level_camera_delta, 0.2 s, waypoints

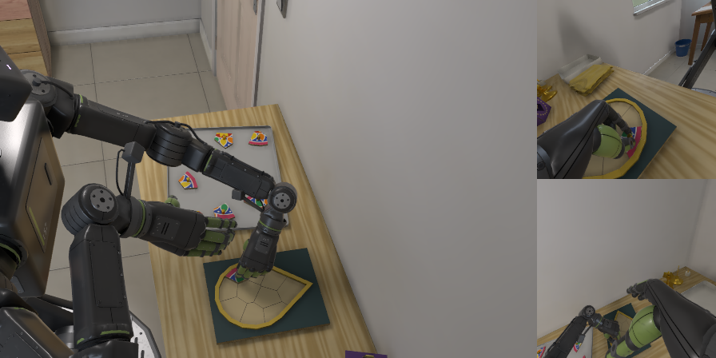R -55 815 595, 27 68 68, 91 6 -42, 96, tips 15 -12 123, 21 106 124, 4 106 125, -13 107 122, -28 104 102. L 25 1228 731, -31 95 4, 16 1 99, 0, tips 15 -38 125, 16 -58 126, 7 -44 66, -10 -42 59, -22 -41 54. Base. Camera 1264, 6 77 64, 100 -8 0

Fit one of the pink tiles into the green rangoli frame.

R500500500500500500500 L500500500500500500503t500504500i499496500m500500500r501501501l500500500 B500500500
